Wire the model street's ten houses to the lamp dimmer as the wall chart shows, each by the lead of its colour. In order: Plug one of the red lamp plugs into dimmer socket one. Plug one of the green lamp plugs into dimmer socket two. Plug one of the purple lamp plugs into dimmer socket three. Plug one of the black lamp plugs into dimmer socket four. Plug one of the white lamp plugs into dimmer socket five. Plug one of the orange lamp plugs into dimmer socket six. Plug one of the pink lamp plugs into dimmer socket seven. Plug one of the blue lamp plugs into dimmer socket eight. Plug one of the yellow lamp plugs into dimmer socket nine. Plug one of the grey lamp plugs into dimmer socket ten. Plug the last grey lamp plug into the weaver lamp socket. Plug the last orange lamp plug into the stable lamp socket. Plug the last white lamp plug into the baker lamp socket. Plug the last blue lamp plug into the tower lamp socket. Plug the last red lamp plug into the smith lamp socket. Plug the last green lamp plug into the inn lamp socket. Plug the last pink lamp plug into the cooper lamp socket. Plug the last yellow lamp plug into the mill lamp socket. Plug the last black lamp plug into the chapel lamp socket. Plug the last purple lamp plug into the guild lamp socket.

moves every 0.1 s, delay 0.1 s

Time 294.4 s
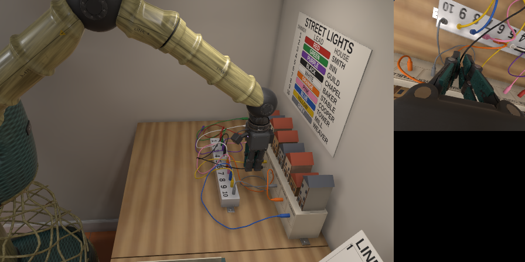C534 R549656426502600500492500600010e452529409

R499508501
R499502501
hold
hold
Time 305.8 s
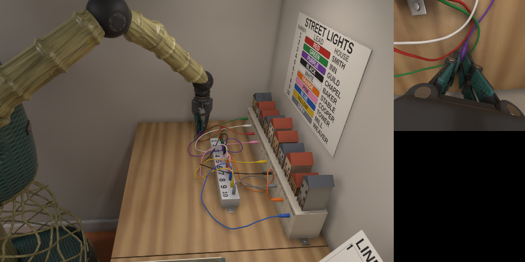C534 R509675518501600502404500529010e443541450

hold
hold
hold
hold
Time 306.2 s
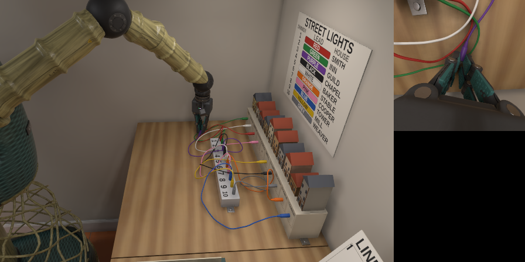C534 R509675518501600503404500529010e443541450

hold
R497495500500498500500
R493490500500496500500
R485488500500491500500
R476491501500485500500
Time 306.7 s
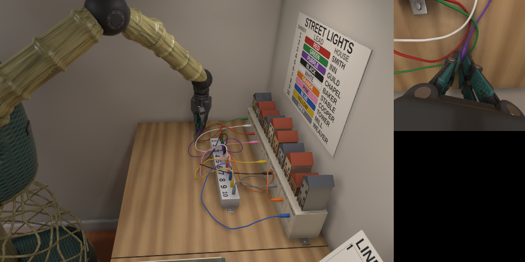C534 R506672518501600503402500522010e441538448

R471496502500481500500
R468499502500480501500
R471504501499483501500
R476507501500486501500
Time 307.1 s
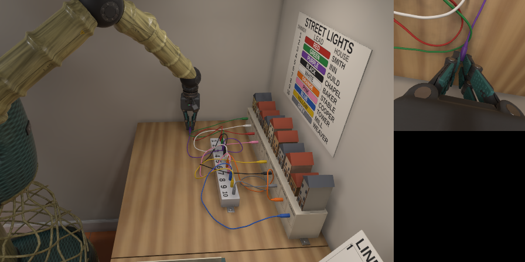C534 R493672519500600502400500494010e439533446

R483510501500492501500
R491509500
R496506500
hold
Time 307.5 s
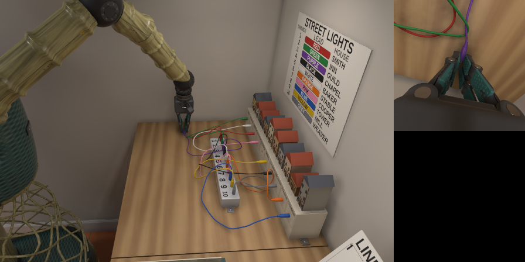C534 R488675519499600502401499487010e439533447

hold
hold
R501499500500500499500
R501499500500500499510
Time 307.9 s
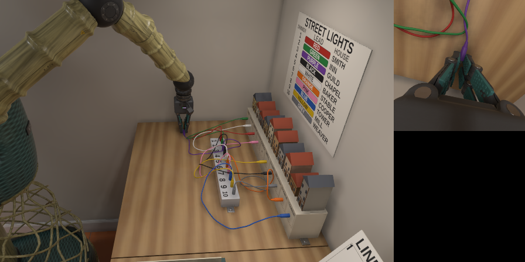C534 R489675519500600502401500487010e439533447

hold
hold
hold
hold
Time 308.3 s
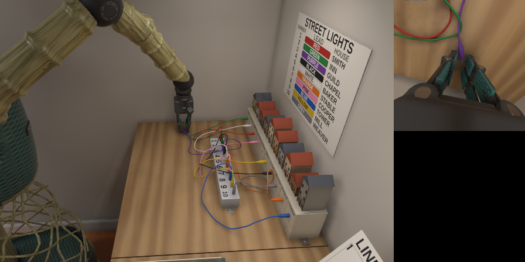C534 R489675519500600502401500487020e439533447

R500496499
R500492496
R501490486
R503490476500500500540
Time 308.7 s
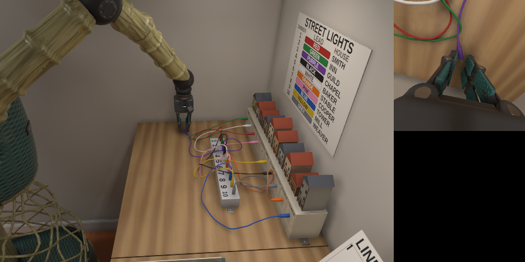C534 R489672517500600502401500487020e438530445

R504494475
R503498480
R501500489500500500500
hold
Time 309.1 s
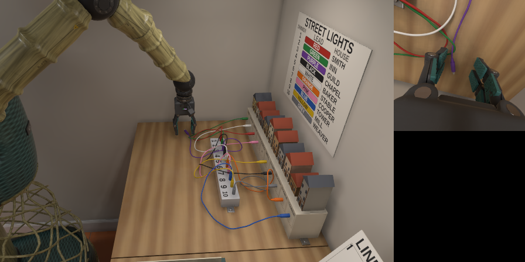C534 R490671508500600503401500487060e439527439

hold
R500500500
hold
hold
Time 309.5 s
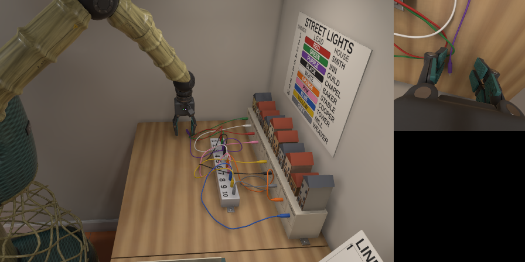C534 R490671508500600503401500487060e439527439

hold
R503501502500495497461
R507501504500490493500
R508502504500488492500
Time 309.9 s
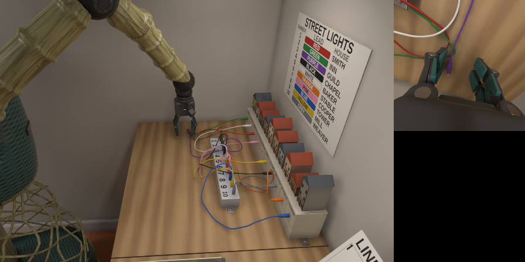C534 R492671509505600503402505480041e438527440

R508502504500488493500
R505501502500493496500
R502500501500498498500
hold
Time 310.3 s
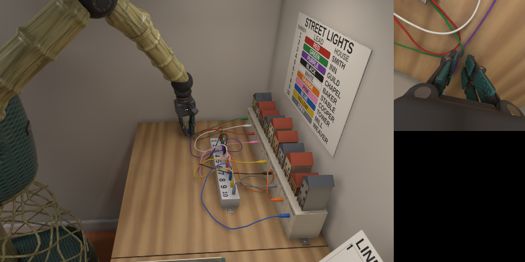C534 R494672510511599503405511469021e437527442

hold
hold
R500501500
R500502500
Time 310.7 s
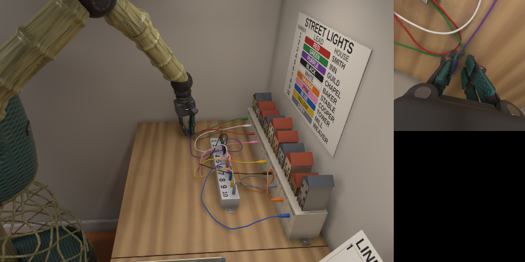C534 R494672510511599503406512469021e437527442

R500503500
R500505500
R500506500
R500506501
